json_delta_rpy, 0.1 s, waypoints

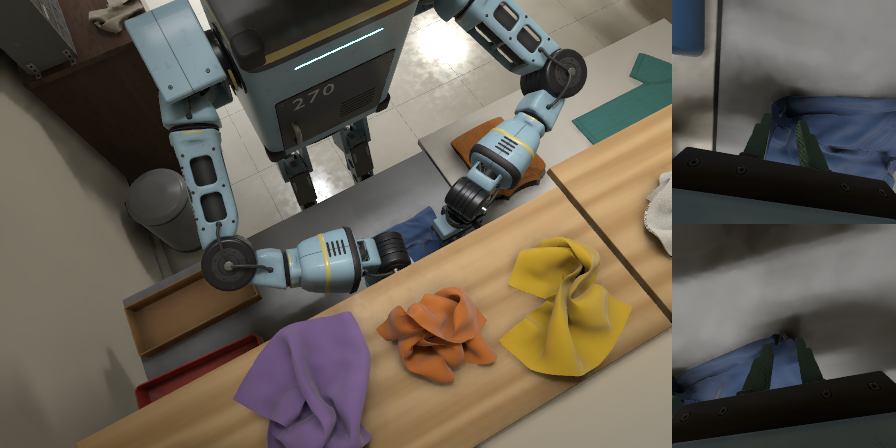R 455 -61 49, 18 0 -98, -1 -100 0, 29. L 405 141 43, 7 0 -100, -1 -100 0, 32. Base. Camera 610 -234 1045, -35 13 -93, 47 88 -6

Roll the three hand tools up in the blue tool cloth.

{"right": {"position": {"x": 5.4, "y": 1.8, "z": -19.5}, "rotation": {"roll": 0.0, "pitch": 1.8, "yaw": 0.0}}, "left": {"position": {"x": 7.4, "y": 0.2, "z": -18.0}, "rotation": {"roll": 0.3, "pitch": 3.3, "yaw": 0.0}, "grip": 0.30}, "base": {"forward": -0.4, "left": 0.0, "turn_left": 0.0}}
